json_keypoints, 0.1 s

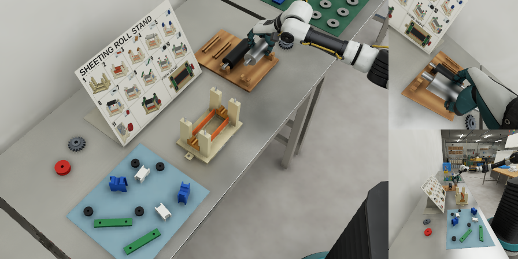R 447 -698 106, 0 0 -100, 86 -50 0, 43, tips 15 18 125, 24 76 125, 6 76 125, -10 43 56, -22 42 51. Base. Camera 524 454 1233, 8 -57 -82, -99 -13 0
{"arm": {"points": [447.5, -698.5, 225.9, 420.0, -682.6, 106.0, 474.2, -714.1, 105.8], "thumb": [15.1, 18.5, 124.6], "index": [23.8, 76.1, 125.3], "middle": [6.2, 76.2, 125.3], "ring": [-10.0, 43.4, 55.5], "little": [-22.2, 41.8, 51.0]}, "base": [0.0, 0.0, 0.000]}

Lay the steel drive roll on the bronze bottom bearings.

{"arm": {"points": [447.5, -723.9, 237.3, 426.7, -711.9, 117.4, 467.7, -735.7, 117.3], "thumb": [19.2, 61.1, 108.3], "index": [21.5, 52.5, 119.2], "middle": [5.4, 53.6, 117.2], "ring": [-10.1, 43.7, 55.3], "little": [-21.8, 41.9, 51.2]}, "base": [0.0, -0.1, 0.000]}
